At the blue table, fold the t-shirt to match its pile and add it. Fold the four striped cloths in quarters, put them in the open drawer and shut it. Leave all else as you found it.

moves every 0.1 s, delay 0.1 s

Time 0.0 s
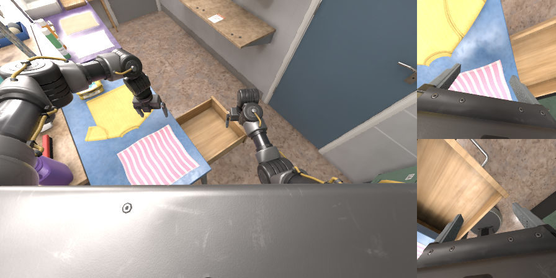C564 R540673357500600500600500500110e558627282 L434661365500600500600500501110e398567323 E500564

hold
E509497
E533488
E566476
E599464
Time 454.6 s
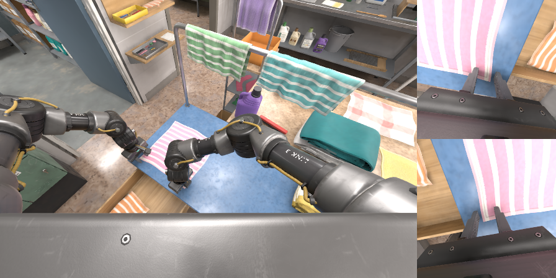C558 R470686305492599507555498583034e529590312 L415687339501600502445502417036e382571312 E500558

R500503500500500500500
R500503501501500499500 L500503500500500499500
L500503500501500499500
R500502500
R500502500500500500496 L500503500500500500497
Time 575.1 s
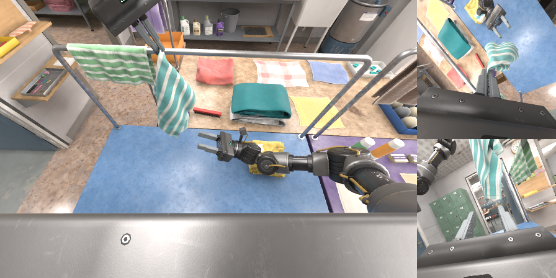C558 R491617326408463507499519598050e607607296 L472548345530594519420535452002e398480296 E500558

R487502500502500503500
R487501500502500503495
R486499501502501504500
R485497501503501504495
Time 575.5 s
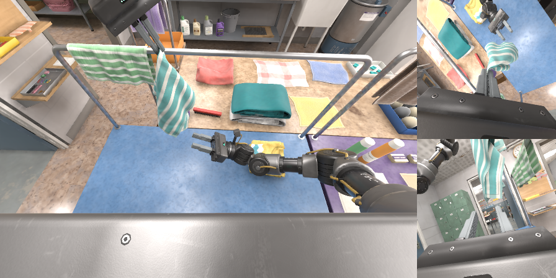C558 R486618326409458506499516599040e600611296 L472548345530594519420535452002e398480297 E500558

R484494501
R485492501501500502495
R485490501
R486492500500500500495
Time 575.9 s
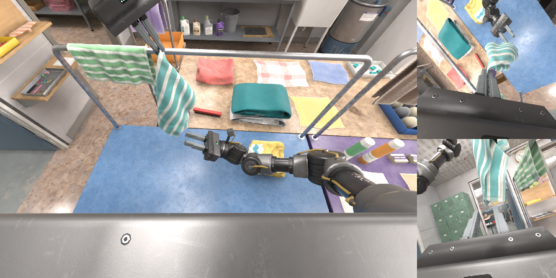C558 R480615326411454505499514599030e594613297 L472548345530594519420535452002e398480297 E500558

R486491500
R487493500500500500497e490497507
R487493501
R488494501
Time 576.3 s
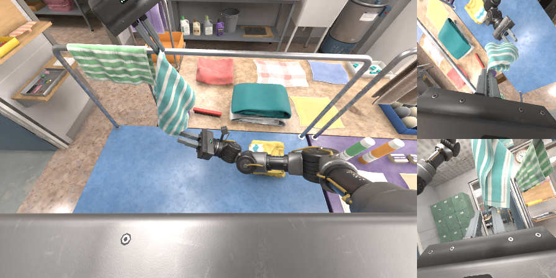C558 R474612327411454505499514599022e590613299 L472548345530594519420535452002e398480297 E500558

R490495501
R492496500
R494496500
R495497500
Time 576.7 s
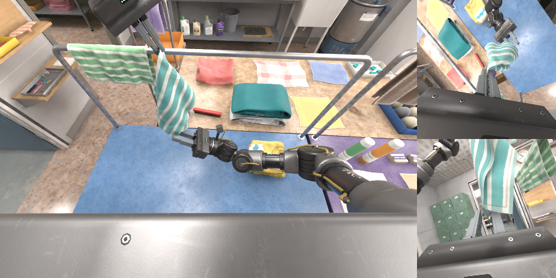C558 R470610327411454505499514599022e587612301 L472548345530594519420535452002e398480297 E500558

hold
hold
hold
R499499500500500500495
R498499500
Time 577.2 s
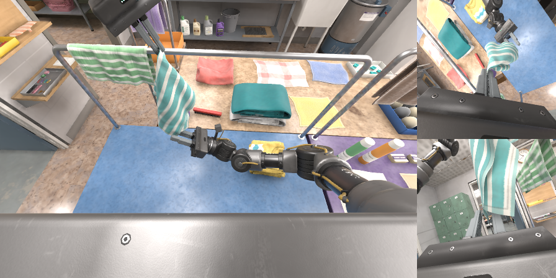C558 R469610327411454505499514599022e586612301 L472548345530594519420535452002e398480297 E500558

R497498500
R498499500500500500495
R499499500500500500495
R500500499500500500495
